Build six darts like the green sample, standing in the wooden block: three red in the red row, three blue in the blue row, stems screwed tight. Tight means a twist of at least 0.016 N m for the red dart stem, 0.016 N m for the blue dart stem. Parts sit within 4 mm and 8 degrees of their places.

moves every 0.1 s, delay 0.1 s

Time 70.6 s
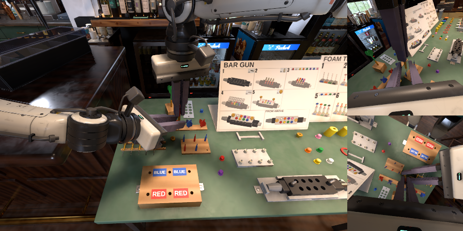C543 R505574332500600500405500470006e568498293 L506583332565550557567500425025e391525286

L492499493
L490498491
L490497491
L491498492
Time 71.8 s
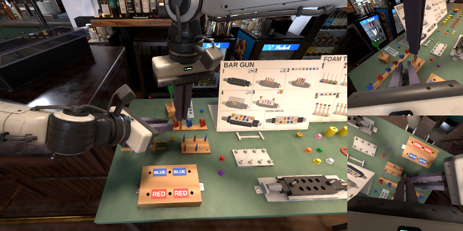C543 R507572322500600501405500469006e574494289 L495585331550564559577500436017e391518284

R510494453499486500500 L476515513481480513500
R510498455499477500500e519493489 L475516512479479512500
R508503458499468499500 L475516510478479512500
R507507461499463499500 L479515507476481510500
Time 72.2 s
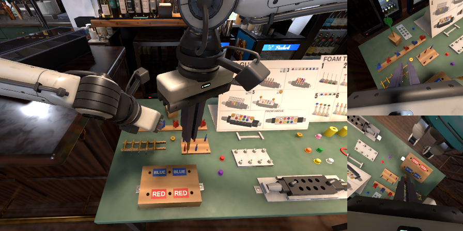C543 R511571302500600501421501439006e583491284 L484592336518587546593500463017e403508289

R507510465499462500500 L485516504474483508500
R505512473499468500500 L490517501473485507500
R504514481499477500500 L495516498472488506500
R502516489499487500500 L499515497470489504500
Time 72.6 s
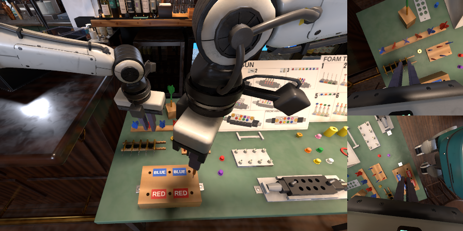C543 R513575290500600501455501411006e587494285 L480598337502599515599500483017e411510294

R501519495499495500500e498505504 L502515496470490503500
R500519499 L502514496472491502500
R500517500 L502514497474491501500
R500515500 L502516498478493500500
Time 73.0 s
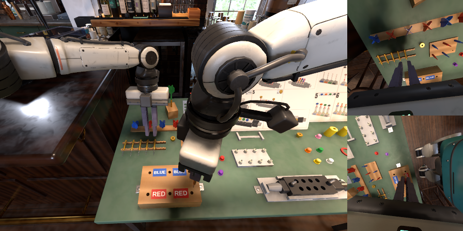C543 R514584288500600500462500407006e587497287 L480605335500594465600500499017e431527304

R500512500 L502518499484495500500
R500507500 L501518500491497500500
L500517501497498501500
L499511501500499501500
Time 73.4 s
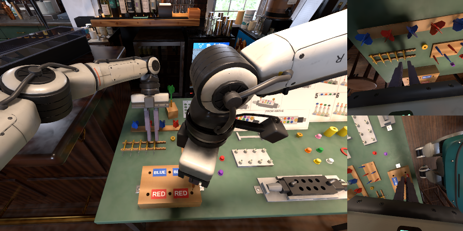C543 R514587288500600500462500407006e586498288 L481613334503586450600500505017e442539305

hold
hold
hold
hold
R500501500
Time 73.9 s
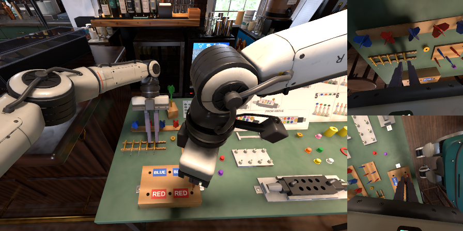C543 R514587288500600500462500408006e586498288 L481614335502587450600500505017e442539305

R500503500
R500507499
R499511499
R499514499
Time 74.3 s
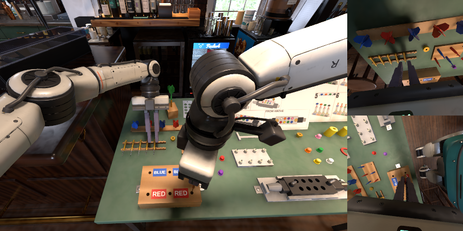C543 R514590288500600500462500408006e585500289 L481614335502587450600500505017e442539305

R500516500
R500517500
R500517500
R500515500
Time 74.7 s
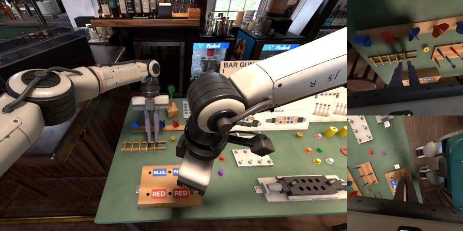C543 R514598288500600500462500408006e584503292 L481614335502587450600500505017e442539305

R500512500
R500509500
R500506500
R500503500
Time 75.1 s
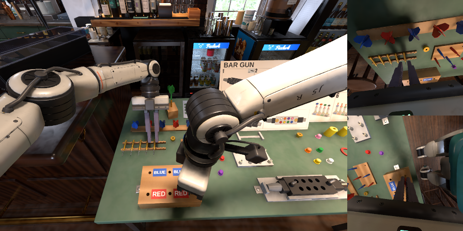C543 R514602288500600500462500407006e583505293 L481614335502587450600500505017e442539305

hold
hold
R500500500500500500514
hold
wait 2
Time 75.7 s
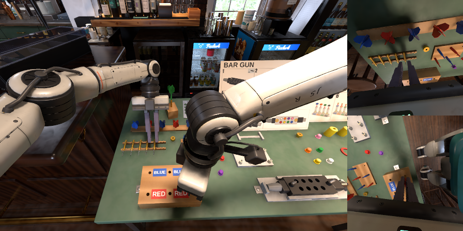C543 R514602288500600500462500408007e583505293 L481614335502587450600500505017e442539305

R500499500
R500494500
R500488500
R501478501500499500500e504487492
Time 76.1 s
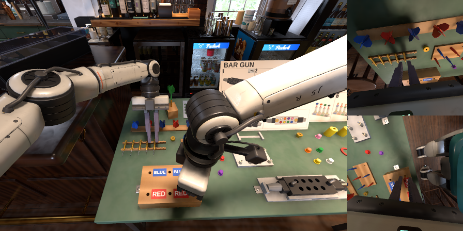C543 R514601288500600500462500407020e583504292 L481614335502587450600500505017e442539305

R501470503500497500500
R503469509500490500500
R507474517500481500500
R511485528500469499500
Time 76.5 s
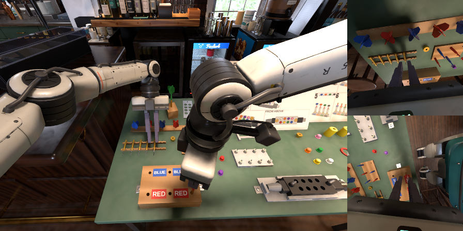C543 R515588291499600500473500404020e589500289 L481614335502587450600500505017e442539305

R513497537500458499500
R515504542500453500500
R517507544500450500500e510521504
R517508545500449499500e507518504
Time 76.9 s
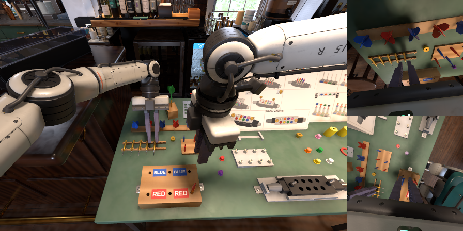C543 R521587307499600500535500406020e594510290 L481614335502587450600500505017e442539305

R517508545501449499500e503518505
R516507545501450500500e502517505
R516508544501450500500e499517506
R515511540501454500500e496514506
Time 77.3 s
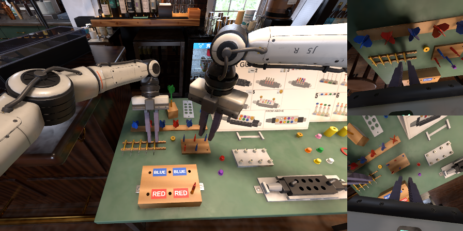C543 R528590327500600499590500457020e595518293 L481614335502587450600500505017e442539305

R512514535501460500500
R508519525501471500500
R505524515501483500500
R502524507501491500500
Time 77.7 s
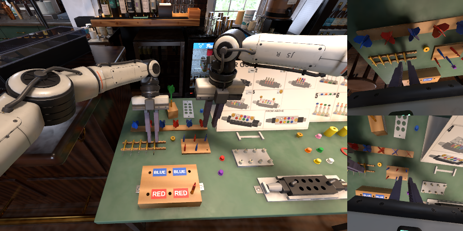C543 R533596340500600499600500505020e593522295 L481614335502587450600500505017e442539305

R500521503
R500513500
R500505500
hold
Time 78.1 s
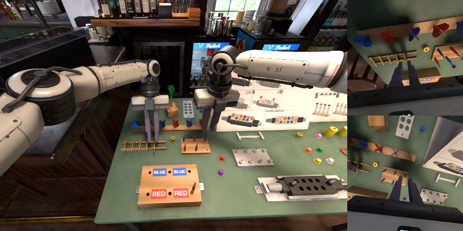C543 R534605342500600500599500513020e593527296 L481614335502587450600500505017e442539305

hold
R500503500 L500502500
R500508500 L500503500
R500514500 L500505500
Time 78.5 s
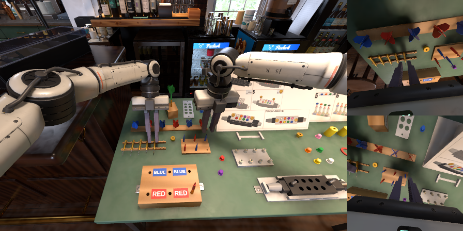C543 R534607342500600500599500513020e592528296 L481614335502587450600500505017e442539305

R500518500 L501508500500501500500e506501500
R500521500 L501510500
R500520500 L501509501
R500517500 L500509501
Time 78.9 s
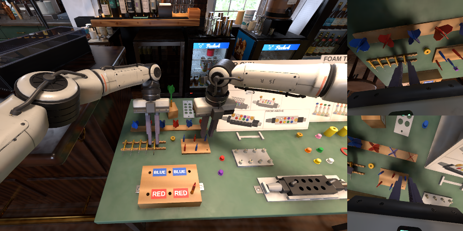C543 R534615342500600499599500513020e592532297 L481618335502587450600500504017e444541305

R500513500 L500509500
R500510500 L500507500
R500507500 L500505500
R500503500
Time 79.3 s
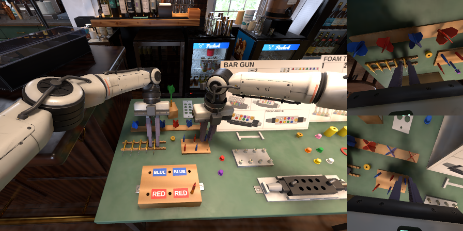C543 R534620342500600500599500513020e591535297 L481621335502587450600500504017e445543305

hold
hold
R500500500501500500480 L500500500500500500483
hold
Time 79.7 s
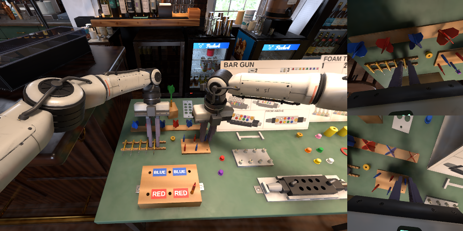C543 R534620342500600500599500513020e592535297 L481622335502587450600500504017e445543305

hold
hold
hold
hold
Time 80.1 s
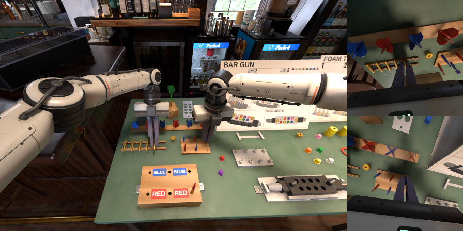C543 R534620342500600501599500513006e592535297 L481621335502587450600500504007e445543305

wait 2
R500495500 L500497500
R500488500 L500492500
R500478500 L501486500503502500500
R500470500 L502483500506504500500
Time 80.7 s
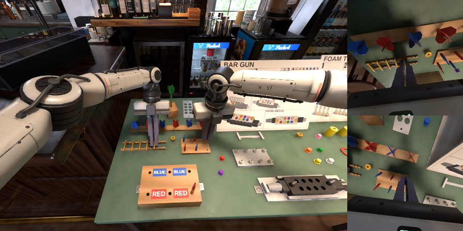C543 R534615342500600501599500513006e592532296 L481618335501588452600500503007e443540305

R499463499499497499500e499478498 L504481501512507500500
R498458498499494499500e499476497 L507480501518510499500
R497456497500490500500 L509481500523513497500
R496457496500486500500 L511483500527515496500
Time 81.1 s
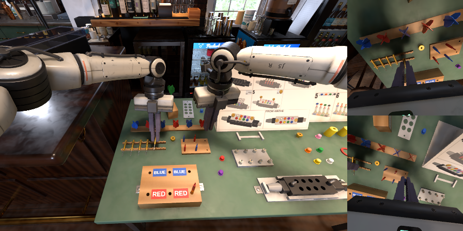C543 R533597341500600501598500522006e593523295 L484610335497597477599500488007e431525304

R495455495499482500500 L514482500529516494500e472462487
R494453494499480500500 L516481500529517492500e473464484
R493453494500479499500 L517480499529518490500
R492455494500479499500 L518479498529518488500
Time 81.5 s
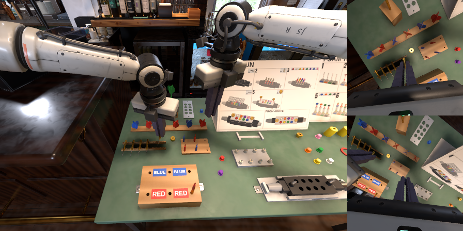C543 R530577339500600500587500550006e591515294 L491602336508597522593501463007e419510297

R489463494500483500500 L519477498528518485500
R486472494500487500500 L521476497526518483500
R481483494500492500500 L521476496525518482500
R477492494500496500500 L520476495524517482500
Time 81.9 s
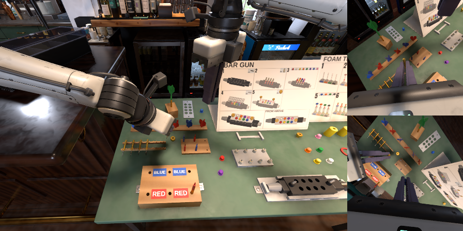C543 R524563336500600501574500567006e585509294 L500591335540575552580499439007e404511291

R475498494 L517478495520515483500
R474500495 L514481496516512485500
R474500495 L509488498510508490500
R475500494e481495502 L503495500505503496500
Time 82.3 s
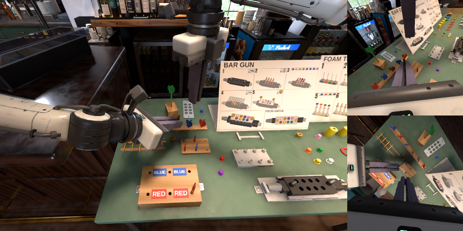C543 R513563333500600500574500568006e577508296 L506584332564551558567500426007e392525287

R479500495
R483500497
R489500498
hold
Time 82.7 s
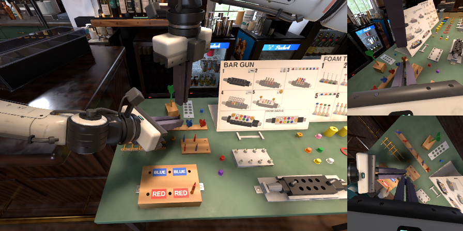C543 R505563331500600500574500568006e571507297 L506583332564550558567500426007e391526287

L500500500
hold
hold
R500502500
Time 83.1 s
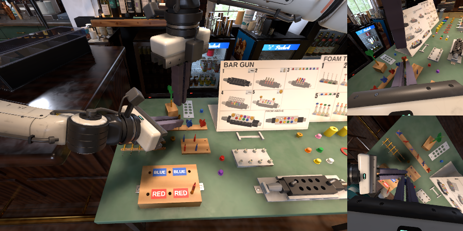C543 R505563331500600500574500568006e571507297 L506583332564550558567500426007e391526287

R500505500
R501509501
R501512502
R501515502
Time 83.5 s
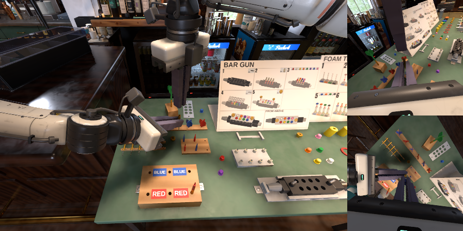C543 R505566332500600500574500568006e571509297 L506583332564550558567500426007e391526287

R500516501
R500513500
R500510500
R500508500
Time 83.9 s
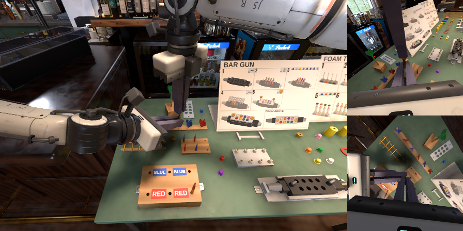C543 R506572332500600500574500568006e572512298 L506583332564550558567500426007e391526287

R500506500
R500505500
R500504500500501500500
R500503500499518500500
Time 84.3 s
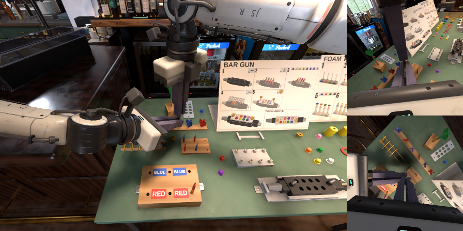C543 R505574332500600501574500567006e573512298 L506583332564550558567500426007e391526287

R500502500499541500500
R500499500500555499500e497490497
R500496499500558499500
R500496499500541500500
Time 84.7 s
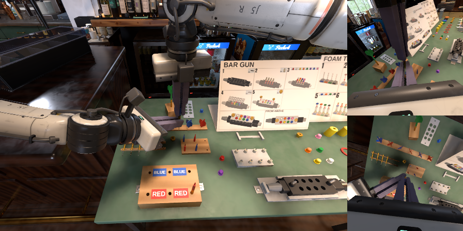C543 R506574332500600500600500499006e572509297 L506583332564550558567500426007e391526287

R500497500500516501500
hold
hold
R499500500500525500500e497493498
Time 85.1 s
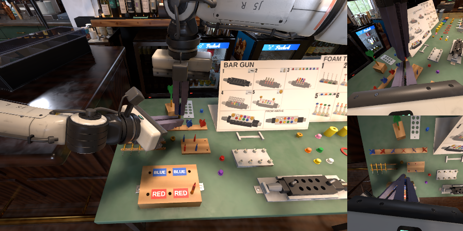C543 R506573332500600500599500485006e572509297 L506583332564550558567501426007e391526287

R499502500500550500500
R500501500500557500500
R500501500500558500500
R500500500500559500500e497488495
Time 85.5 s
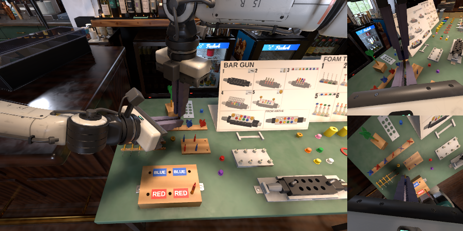C543 R505574332500600500557500418006e571505296 L506583332564550558567500426007e391526287

R500500500500558501500
R500500500500558501500
R500500500500559500500e495487493
R500500500500558500500
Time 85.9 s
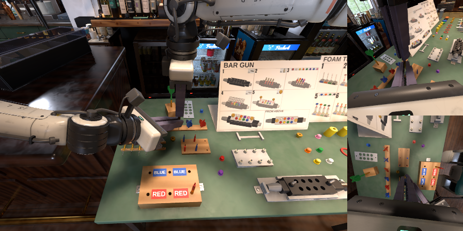C543 R505574332500600500471500404006e569500293 L506583332564550558567501426007e391526287

R499500500500558500500
R500500500500558500500
R500500500501558500500e492485492
R500500500501559500500
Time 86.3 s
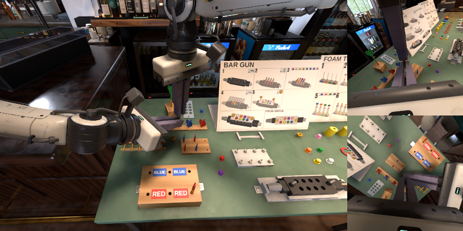C543 R505574332500600500407500462006e567494290 L506583332564550558567501426007e391526287

R500500500500559500500
R500500500500558500500
R500500501500558499500e486486490
R500500500500558499500
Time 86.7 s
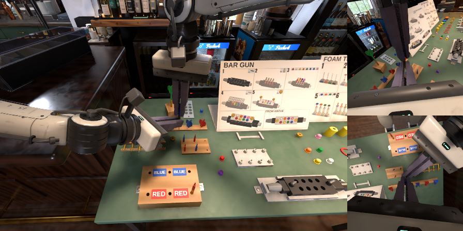C543 R505574332500600500413500549006e562489286 L506583332564550558567500426007e391526287

R500500500501558499500e490491492
R500500500501558500500e496496496
R500500500500555500510e498499499
R500500500499534500500
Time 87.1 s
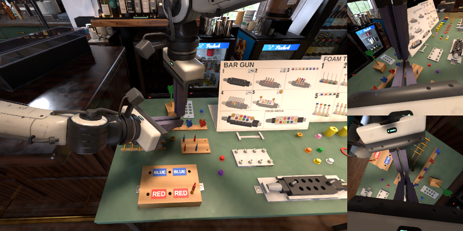C543 R505574332500600500481500598006e560486284 L506583332564550558567500426007e391526287

R500500500500512500500
R501500500500502500500
R500500500500496500500
R500500500500475500500
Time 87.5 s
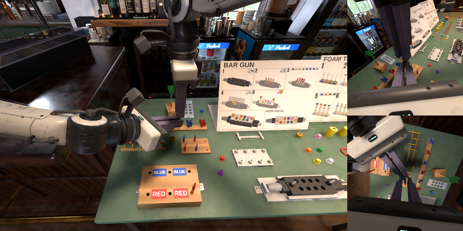C543 R505574332500600500490500599016e560486284 L506583332564550558567500426007e391526287

R500500500500452500500
R500500500500443500500
R500500500500442500500
R500500500500441500500
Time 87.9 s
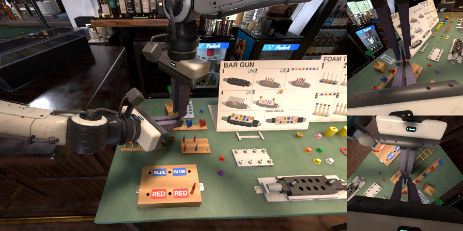C543 R505574332500600500421500562016e565491288 L506583332564550558567500426007e391526287

R500500500500441500500
R500500500500442500500e506511506
R500500500500442500500
R500500500500442500500
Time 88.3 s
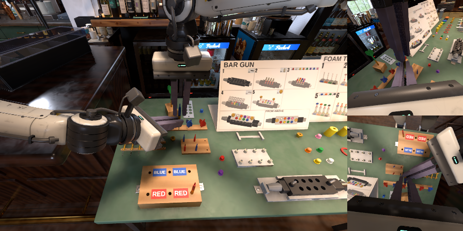C543 R505574332500600500403500477016e568497292 L506583332564550558567500426007e391526287

R500500500500442500500
R500501500500441500500e505510505
R500501500500441500500
R500500500500442500500
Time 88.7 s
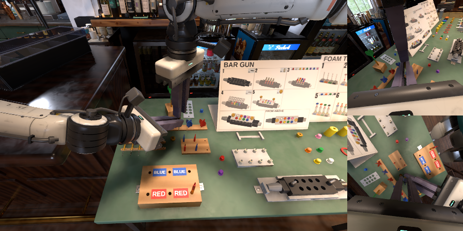C543 R505574332500600500457500410016e570502294 L506583332564550558567500426007e391526287

R500500500500442500500
R500500500500442500500
R500500500500441500500e501508504
R500500500500441500500
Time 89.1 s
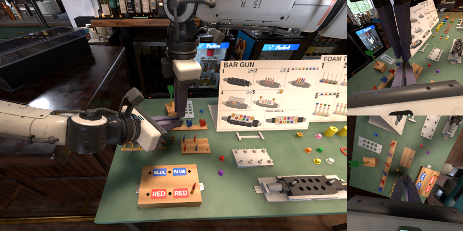C543 R505574332500600500544500410016e572507296 L506583332564550558567500426007e391526287

R500500500500442500500
R500500500500442499500
R500501500500441499500
R500500500500441500500e500506502
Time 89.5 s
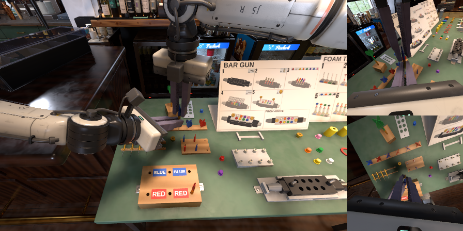C543 R505574332500600500598500478016e572511298 L506583332564550558567500426007e391526287

R500500500500442500500
R500499500500442500500
R500500500500446500484
R500501500500466500500
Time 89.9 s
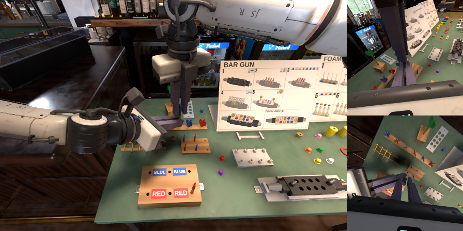C543 R505574332499600500580500560016e573514299 L506583332564550558567500426007e391526287

hold
hold
hold
hold
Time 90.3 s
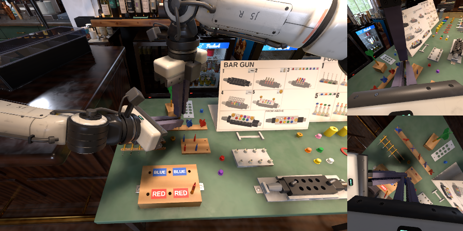C543 R505574332500600500573500568006e573515299 L506583332564550558567500426007e391526287

R500500500500504500500
R500500500500524500500
R500500500500547500500e499491498
R500500500500557500500
